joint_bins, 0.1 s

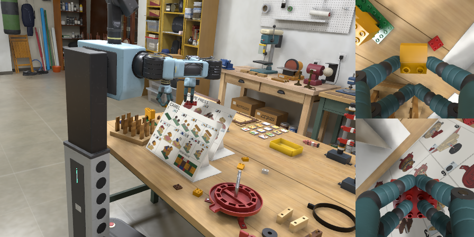R joints 89 34 -92 92 89 -88 25, 502 -122 1051, 0 0 -100, 84 55 0, 0, tips 19 -6 130, 19 7 130, -19 11 132, -19 -10 132. L joints 70 19 -79 61 71 -85 150, 572 118 951, 0 0 -100, 32 -95 0, 25, tips 19 19 130, 19 -22 131, -19 -5 126, -19 5 126. Torso joints 803. Base. Camera -847 -1072 1501, 75 57 -33, 62 -78 7

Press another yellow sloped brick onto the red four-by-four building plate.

128 127 128 127 128 128 128 0 128 128 128 128 128 128 128 128 128 128 128 128 128 128 128 128 128 128 128 23 128 128 128 128 128 128 128 128 128 128 128 128 128 128 129 129
